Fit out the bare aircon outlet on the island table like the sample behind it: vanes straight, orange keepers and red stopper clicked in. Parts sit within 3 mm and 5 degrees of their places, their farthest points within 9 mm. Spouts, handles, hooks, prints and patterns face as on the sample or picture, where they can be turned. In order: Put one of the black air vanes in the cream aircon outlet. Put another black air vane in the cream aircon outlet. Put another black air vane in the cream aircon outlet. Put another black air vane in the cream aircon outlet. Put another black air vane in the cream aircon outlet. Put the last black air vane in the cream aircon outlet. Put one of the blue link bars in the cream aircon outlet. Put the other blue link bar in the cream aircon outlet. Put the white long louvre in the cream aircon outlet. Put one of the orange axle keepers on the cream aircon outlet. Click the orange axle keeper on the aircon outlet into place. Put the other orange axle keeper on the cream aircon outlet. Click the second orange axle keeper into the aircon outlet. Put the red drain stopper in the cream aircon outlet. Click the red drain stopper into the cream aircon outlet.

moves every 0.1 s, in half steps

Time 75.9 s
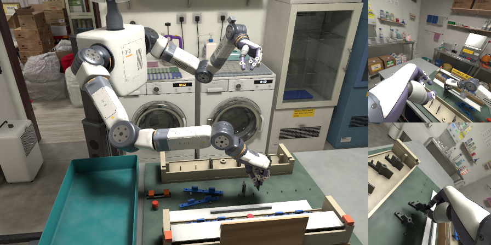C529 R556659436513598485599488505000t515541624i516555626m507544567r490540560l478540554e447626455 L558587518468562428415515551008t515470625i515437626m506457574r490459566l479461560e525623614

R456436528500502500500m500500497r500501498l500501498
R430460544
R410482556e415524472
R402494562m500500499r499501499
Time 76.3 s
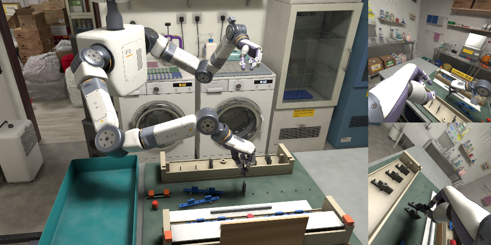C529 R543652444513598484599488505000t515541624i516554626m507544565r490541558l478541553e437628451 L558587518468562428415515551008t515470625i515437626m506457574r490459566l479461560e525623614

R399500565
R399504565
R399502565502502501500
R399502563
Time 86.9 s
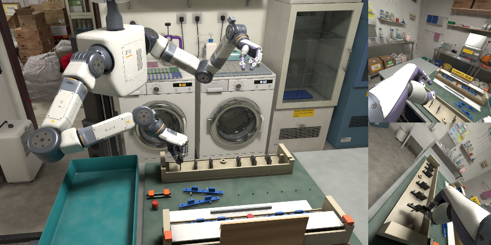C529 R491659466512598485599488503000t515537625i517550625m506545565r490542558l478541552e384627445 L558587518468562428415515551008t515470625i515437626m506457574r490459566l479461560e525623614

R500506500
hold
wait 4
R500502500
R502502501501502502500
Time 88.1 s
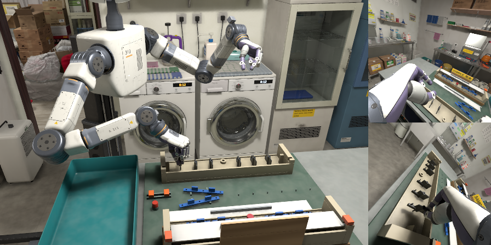C529 R492661467507599485600493499000t515537625i517550625m506545565r490542558l478541552e388629446 L558587518468562428415515551008t515470625i515437626m506457574r490459566l479461560e525623614

R502504501
R500506500
R500510500
R500512500
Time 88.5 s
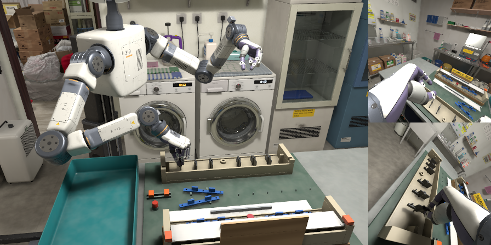C529 R492662467506599485600494498000t515537625i517550625m506545565r490542558l478541552e389630446 L558587518468562428415515551008t515470625i515437626m506457574r490459566l479461560e525623614

R500516500
R500520500
R500520500
R500516500
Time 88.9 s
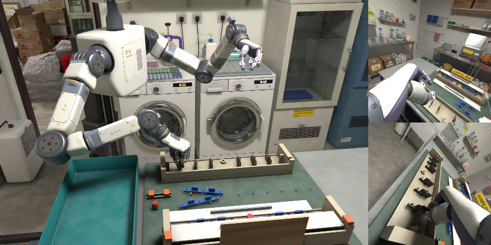C529 R492665467505599485600494498000t515537625i517550625m506545565r490542558l478541552e388631447 L558587518468562428415515551008t515470625i515437626m506457574r490459566l479461560e525623614

R500510500
hold
R500502500
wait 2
Rt501505499i500499500
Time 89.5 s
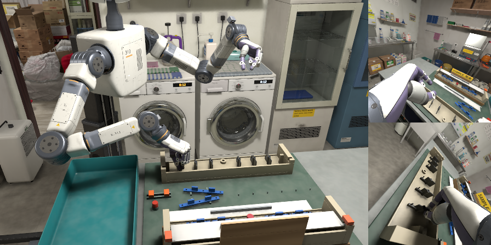C529 R492666467506599485600494498000t515537625i517551625m506545565r490542558l478541552e388632447 L558587518468562428415515551008t515470625i515437626m506457574r490459566l479461560e525623614

Rt500499500i500501500
Rt500498500i500502501
Rt500496500i499504501
Rt500492500i498513501m500499502r500500502l500500502
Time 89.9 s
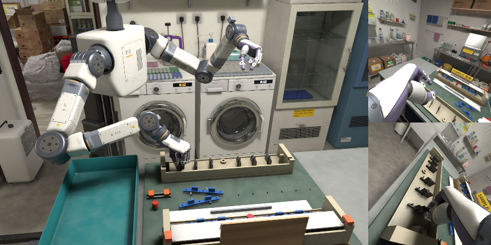C529 R492666467506599485600494498000t515535625i517551626m506545565r490542558l478541552e388632447 L558587518468562428415515551008t515470625i515437626m506457574r490459566l479461560e525623614

Ri498512500m500499505r500498503
Rt500499499i499506499m500500503r500499506l501497503
Rt500504499i500501499m500500502l501498503
R500496500m500500502r500500504l500499502
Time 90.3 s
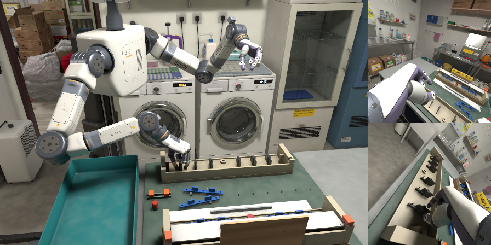C529 R492666467506599485600494498007t515531624i515561625m506544569r490540563l479539556e388632447 L558587518468562428415515551008t515470625i515437626m506457574r490459566l479461560e525623614

R500488500i500499500l500500502
R500474500m500500502r500500502
R500456500m500500502l501500502
R500444500m500500502
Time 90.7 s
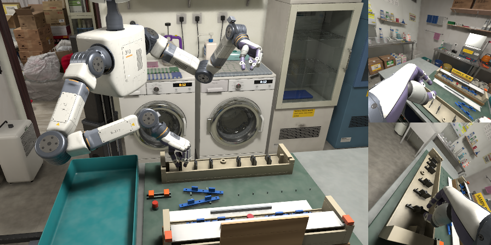C529 R492664467506599485600494498004t515533624i516561626m506544571r490540565l479539557e389631446 L558587518468562428415515551008t515470625i515437626m506457574r490459566l479461560e525623614

R500436500m500500502l500500502
R500436500m500500502
R500436500
R500438500
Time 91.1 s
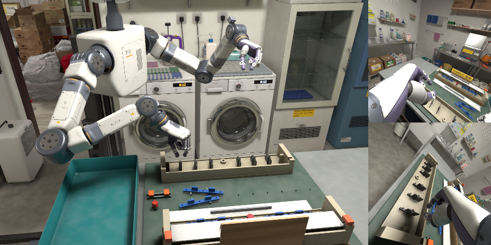C529 R492651467506599484600494498004t515533624i516560626m506544574r490540566l479539560e392627443 L558587518468562428415515551008t515470625i515437626m506457574r490459566l479461560e525623614

R500436500
R500446500
R500462500
R501478498
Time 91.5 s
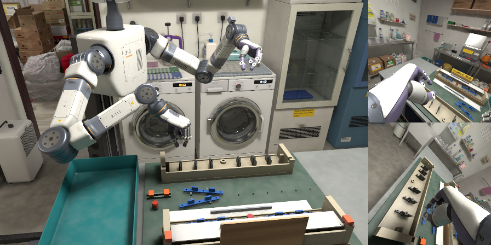C529 R492640467506599484600494498004t515533624i516560626m506544574r490540566l478539560e396624441 L558587518468562428415515551008t515470625i515437626m506457574r490459566l479461560e525623614

hold
hold
R500500500
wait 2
B500500497
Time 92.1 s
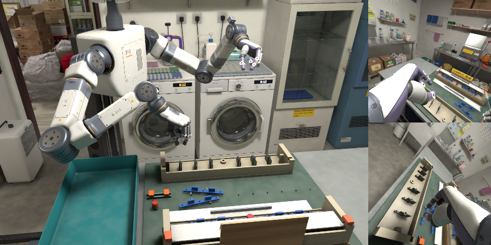C529 R492639467506599485600494498004t515533624i516560626m506544574r490540566l478539560e396624441 L558587518468562428415515551008t515470625i515437626m506457574r490459566l479461560e525623614

B500500489
B500500476
B500500462
B500500450
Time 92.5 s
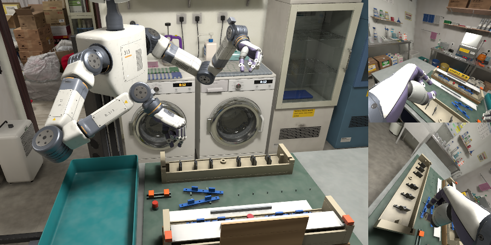C529 R488639463505599484600494493004t515533624i516560626m506544574r490540566l478539560e389624442 L556587512465562430418515555008t515470625i515437626m506457574r490459566l479461560e527623607

B500500440
B500500431
B500500425
B500500421
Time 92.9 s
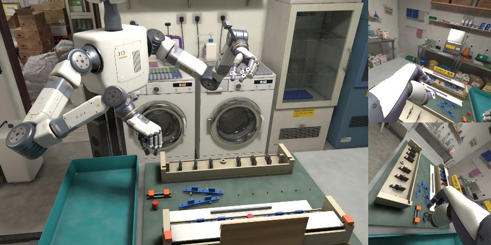C529 R464639450502599484596494473004t515533624i516560626m506544574r490540566l478539560e364624448 L541587484451562439431515570008t515470625i515437626m506457574r490459566l479461560e532623585

B500500419
B500500419
B500500421
B500500427
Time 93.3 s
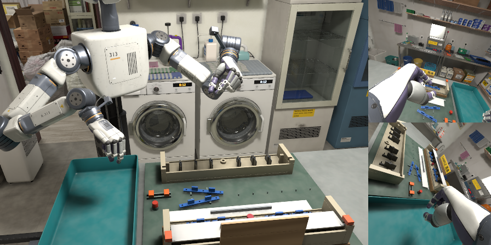C529 R434639441498599484587494452004t515533624i516560626m506544574r490540566l478539560e337624462 L517587457439562451449515584008t515470625i515437626m506457574r490459566l479461560e531623557

B500500434
B500500442
B500500453
B500500466
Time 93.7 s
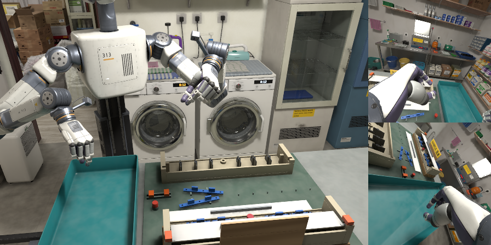C529 R412639439495599484578494438004t515533624i516560626m506544574r490540566l478539560e320624477 L496587441431562462464515592008t515470625i515437626m506457574r490459566l479461560e527623537

B500500479
B500500491
hold
hold
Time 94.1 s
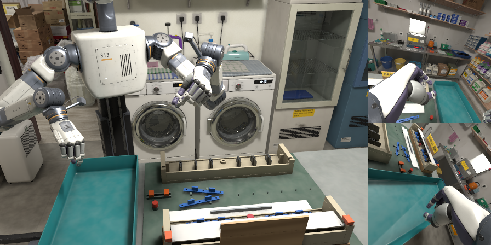C529 R407639439495599485576494435004t515533624i516560626m506544574r490540566l478539560e316624480 L491587438430562465467515593008t515470625i515437626m506457574r490459566l479461560e526623533

hold
hold
hold
L502506501501500496500
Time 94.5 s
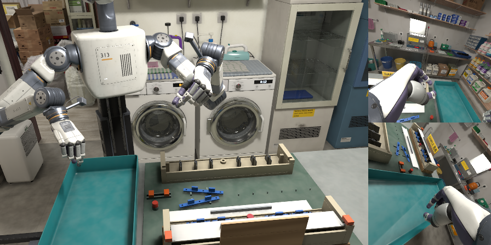C529 R407639439495599485576494435004t515533624i516560626m506544574r490540566l478539560e317624480 L491587438430562465467515593008t515470625i515437626m506457574r490459566l479461560e526623533

L506516500500502492500
L515534500502502486500
L518550501502504480500
L525568501504506472500
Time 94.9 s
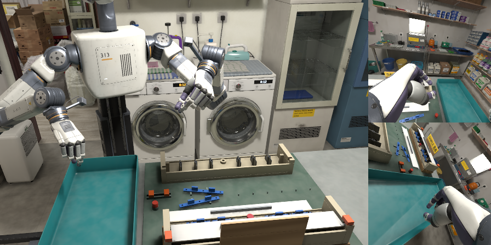C529 R407639439495599484576494435004t515533624i516560626m506544574r490540566l478539560e317624480 L493591438434567466469517594008t515470625i515437626m506457574r490459566l479461560e527623535

L529580502504506466500
L533588502505506462500
L533590502504508459500
L533592502504508459500
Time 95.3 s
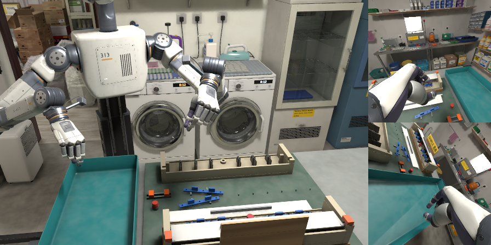C529 R407639439495599485576494435004t515533624i516560626m506544574r490540566l478539560e317624480 L500609438451582471478520595008t515470625i515437626m506457574r490459566l479461560e530625540

L532592504504508459500
L532592504504506459500
L532592504506506460500
L531592501506508460500
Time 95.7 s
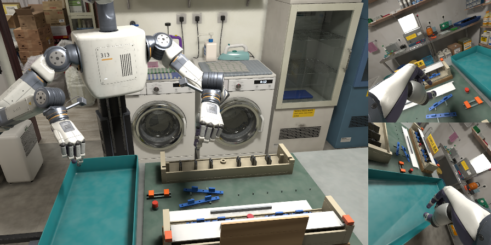C529 R407639439495599485576494435004t515533624i516560626m506544574r490540566l478539560e317624480 L507626439473593476488522597008t515470625i515437626m506457574r490459566l479461560e531627545

L531594501504508459500
L531594501504508459500
L532594504504506459500
L530588505505506464500
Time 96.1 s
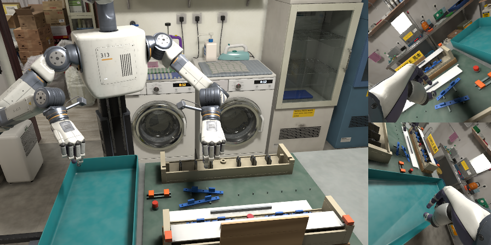C529 R407639439495599485576494435004t515533624i516560626m506544574r490540566l478539560e317624480 L513642440494598479498521598008t515470625i515437626m506457574r490459566l479461560e531630549

L526582504504506468500
L518572501503504476500
L512564502501504484500
L506550500500502492500
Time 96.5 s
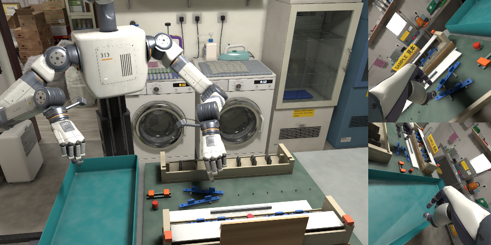C529 R407639439494599485576494435004t515533624i516560626m506544574r490540566l478539560e317624480 L518658440513597482505518598008t515470625i515437626m506457574r490459566l479461560e530633552

L502534501
L500516500
hold
L500502500
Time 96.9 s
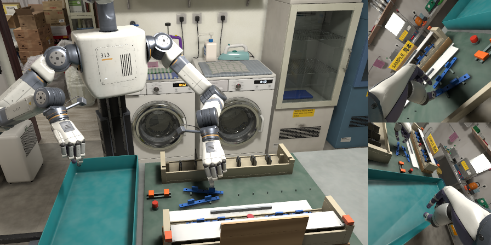C529 R407639439495599484576494435004t515533624i516560626m506544574r490540566l478539560e317624480 L518663440515597482506518598008t515470625i515437626m506457574r490459566l479461560e529634553

hold
hold
L500508500
L499518502
L499528502
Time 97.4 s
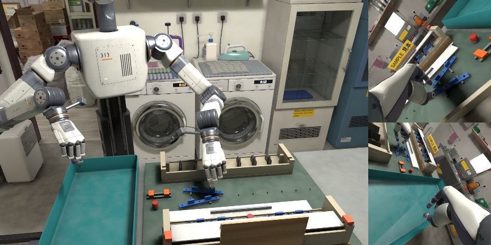C529 R407639439495599485576494435004t515533624i516560626m506544574r490540566l478539560e317624480 L518665441515597482506518598008t515470625i515437626m506457574r490459566l479461560e529635553

L499530502
L498528499
L500524500
L500516500
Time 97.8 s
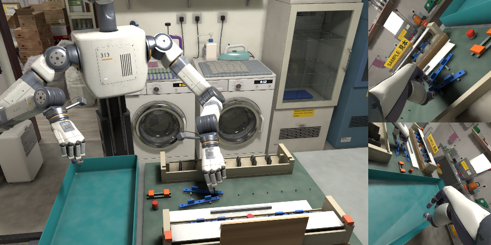C529 R407639439495599485576494435004t515533624i516560626m506544574r490540566l478539560e317624480 L518670441514597482506518598008t515470625i515437626m506457574r490459566l479461560e528636554

hold
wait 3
Lt500494500i501506500
hold
Lt500494500i501506500
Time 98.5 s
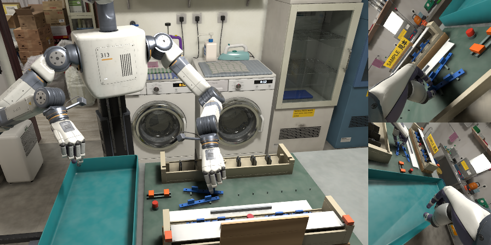C529 R407639439495599485576494435004t515533624i516560626m506544574r490540566l478539560e317624480 L518670441515597482506518598002t515466625i516441626m506457574r490459566l479461560e528637554

Lt500494500i500506500
Lt500495500i500506500
Lt500497499
Lt501495498i501506498m500500499
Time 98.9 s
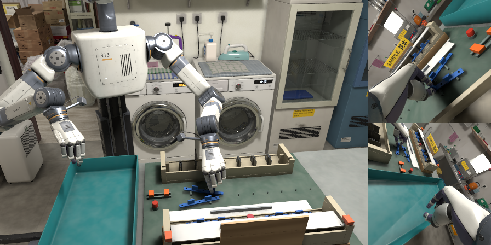C529 R407639439495599484576494435004t515533624i516560626m506544574r490540566l478539560e317624480 L518670441515597482506518598000t515462625i516444627m506457574r490459566l479461560e528637554

Lt501490496i502510496m500500497r500500497l500500498
Lt501487495i502512495
Lm500500497l501500497
L500496500m500500497r499500497
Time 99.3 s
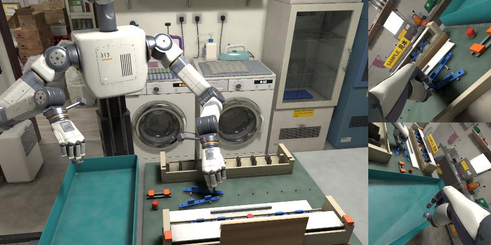C529 R407639439495599485576494435004t515533624i516560626m506544574r490540566l478539560e317624480 L518670441515597482506518598000t515461624i516446626m506456571r491459563l479461557e528637554

L500488500m500500497l501499497
L499470502t502489496m500500497r500500497
L499450504
L497436516502496499500m500500497r500499497l500500498
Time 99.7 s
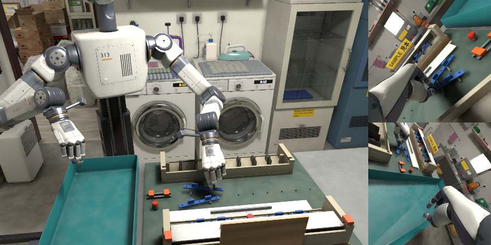C529 R407639439495599485576494435004t515533624i516560626m506544574r490540566l478539560e317624480 L518666441515597482506518598000t515462624i516446626m506456567r490459560l479460554e529635554

L495432538502494499500
L490446568500488500500m500500497r500499497l500500498
L488470595500486500500
L483488610500482500500e522506584
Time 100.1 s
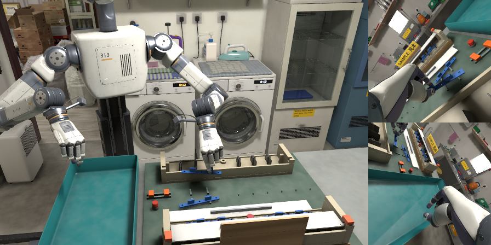C529 R407639439495599485576494435004t515533624i516560626m506544574r490540566l478539560e317624480 L517656449516597483501517598000t515462624i516446626m506456565r490458557l479460552e532634560

L484496614502482501500m500499498r499499499l500499499
L485498612502482501500
L486498602502484501500
L487506584500486500500
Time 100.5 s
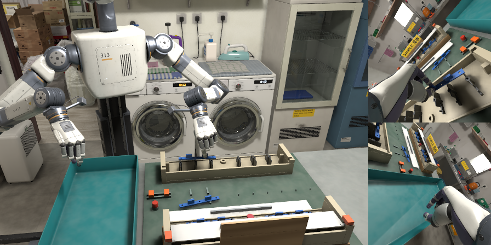C529 R407639439495599485576494435004t515533624i516560626m506544574r490540566l478539560e317624480 L514655472518597485489517598000t515462624i516446626m506455563r490458556l478459551e536635576

L490522560500490500500
L495532536
L499530516502498501500
L501520504
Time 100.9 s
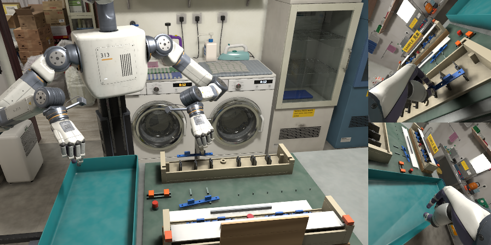C529 R407639439495599485576494435004t515533624i516560626m506544574r490540566l478539560e317624480 L512659481519597486484518597000t515462624i516446626m506455562r490458556l478459551e535635585

L500512500
L498506499
hold
hold
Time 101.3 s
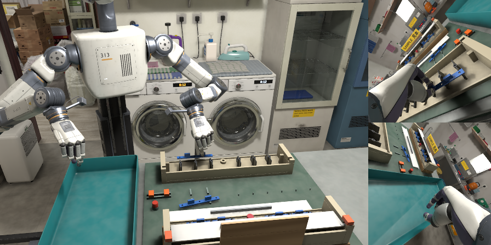C529 R407639439495599485576494435004t515533624i516560626m506544574r490540566l478539560e317624480 L512661481518597486484517597000t515462624i516446626m506455562r490458556l478459551e535636585

hold
hold
L500500500
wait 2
L500504500
L501508498502500501500
L501512498504500501500
L501510496
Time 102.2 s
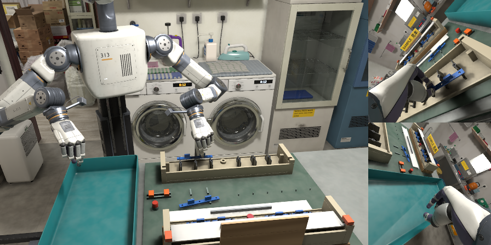C529 R407639439495599484576494435004t515533624i516560626m506544574r490540566l478539560e317624480 L512662481518597487484516597000t515462624i516446626m506455562r490458556l478459551e535636584

L501510498
L500508500
L499510502
L500510500
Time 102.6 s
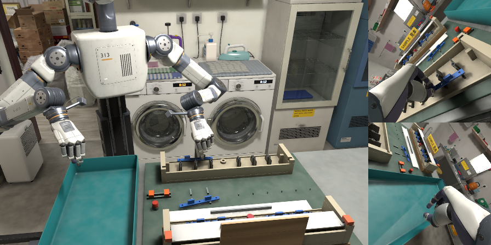C529 R407639439495599485576494435004t515533624i516560626m506544574r490540566l478539560e317624480 L512663481518598488484515598000t515462624i516446626m506455562r490458556l478459551e534636585

L500512500
L500512500
L500514500
L500514500
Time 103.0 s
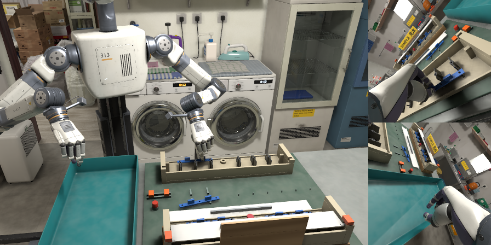C529 R407639439495599485576494435004t515533624i516560626m506544574r490540566l478539560e317624480 L512666481518598488484515598000t515462624i516446626m506455562r490458556l478459551e534637585

hold
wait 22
L500504500t501494498i501507497
Lt500499500i500501500
Lt500502500i500498500
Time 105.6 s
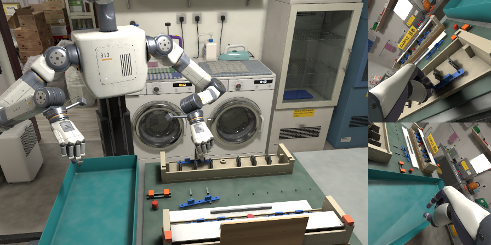C529 R407639439495599484576494435004t515533624i516560626m506544574r490540566l478539560e317624480 L512667481518598488484515597000t515462624i516444626m506455562r490458556l478459551e533637586

Lt500504500i499497500
Lt500508500i499492499m500500502r500501501l500500501
Lt501508500i499492499r500501504l501502503
L500498500t500504500i499495500m500501507l500502505
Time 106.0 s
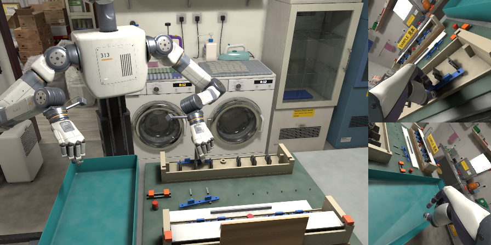C529 R407639439494599485576494435004t515533624i516560626m506544574r490540566l478539560e317624480 L512667481518598488484515598007t515469624i515438625m507455564r490459558l478460553e533638586

Lm500501504r500501507l500501503
L500494500t500499500m500501507l500500502
L500486500i500501500m500500505r500501505l501500502
L501474496500498500500m500500505r500500502
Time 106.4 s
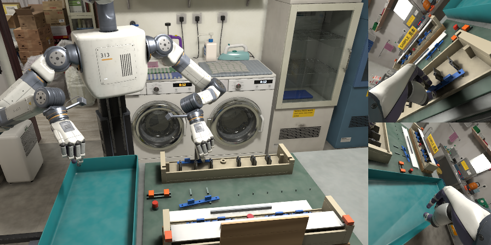C529 R407639439495599484576494435004t515533624i516560626m506544574r490540566l478539560e317624480 L512666481518598488484515598008t515470624i515437626m507457572r490460565l478461557e533637585

L500460485l501500502
L500458465500496500500l500500502
L501468434500494500500
L503486407500490500500
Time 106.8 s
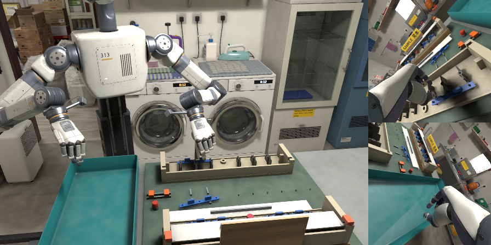C529 R407639440494599484576494435004t515533624i516560626m506544574r490540566l478539560e317624480 L513659473518598488481515597008t515470624i515437626m507457574r490460566l478461559e533638577

L503494386498488499500
L502496377498488499500e464504385
L503492375498488499500
L504492378498488499500
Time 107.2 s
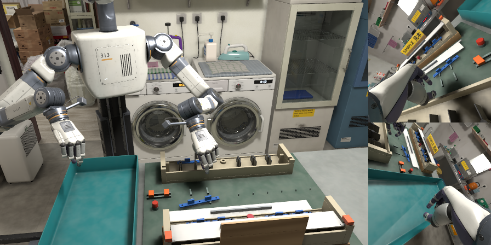C529 R407639439494599484576494435004t515533624i516560626m506544574r490540566l478539560e317624480 L514658450519598489473515595008t515469624i515437626m507457574r490460566l478461559e527639556

L504494384496488499500
L502500396497490497500
L502514419499492498500
L501524448498494499500
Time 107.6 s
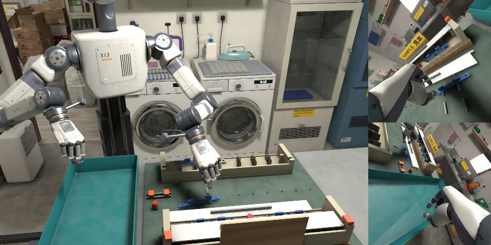C529 R407639439494599484576494435004t515533624i516560626m506544574r490540566l478539560e317624480 L514659432520597490468516593008t515469624i515437626m507457574r490460566l478461559e518636539

L503530476
L502526492
hold
L499508502
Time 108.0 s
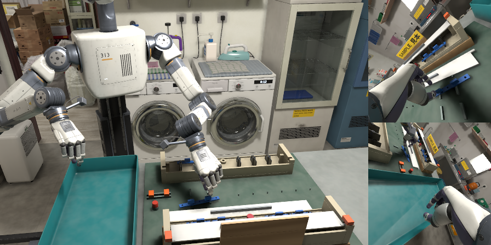C529 R407639439494599484576494435004t515533624i516560626m506544574r490540566l478539560e317624480 L514663430520597490467517593008t515469624i515437626m507457574r490460566l478461559e516637537

hold
hold
hold
L500508500
L499516502
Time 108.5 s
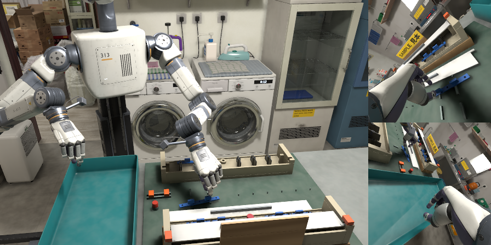C529 R407639439495599485576494435004t515533624i516560626m506544574r490540566l478539560e317624480 L514663430520597489467517593008t515469624i515437626m507457574r490460566l478461559e516637537

L499528502
L499530502
L499530502
L500524500
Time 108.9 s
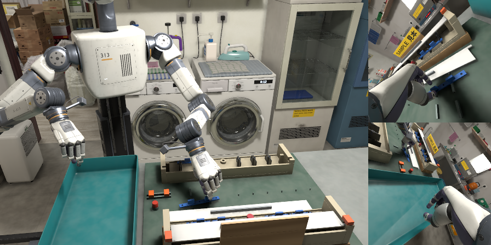C529 R407639439494599485576494435004t515533624i516560626m506544574r490540566l478539560e317624480 L514669431520597489467517593008t515469624i515437626m507457574r490460566l478461559e515639539

L500514500
hold
hold
L500500500
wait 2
Lt500496500i501506500
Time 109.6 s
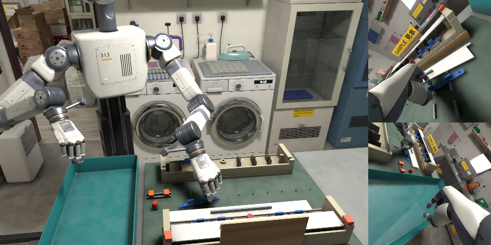C529 R407639439495599485576494435004t515533624i516560626m506544574r490540566l478539560e317624480 L514671431520597489467517593008t515469624i515437626m507457574r490460566l478461559e515639539

hold
Lt500496500i501506500
Lt500496500i500506500
Li500506500
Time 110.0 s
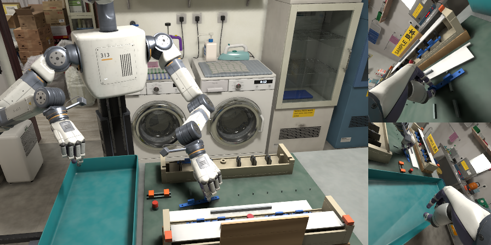C529 R407639439495599485576494435004t515533624i516560626m506544574r490540566l478539560e317624480 L514671431520597489467517593000t515464624i516445626m507457574r490460566l478461559e515639539

Lt500496500i501506499
Lt500499500i501504499
Lt500494498i501507497m500500499r500500499l501500499
Lt501490496i502511496m500500497r500500497l501500497
